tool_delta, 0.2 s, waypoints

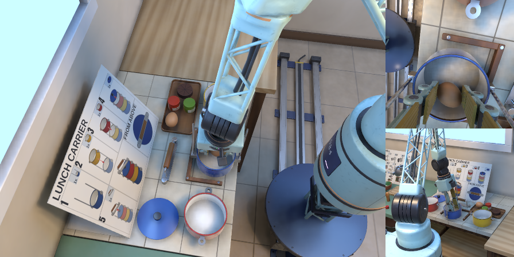R 85 949 479, 2 97 25, -99 0 10, 48. Camera 1836, 1 86 51, 100 -1 0

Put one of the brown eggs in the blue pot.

R500500502500500500496
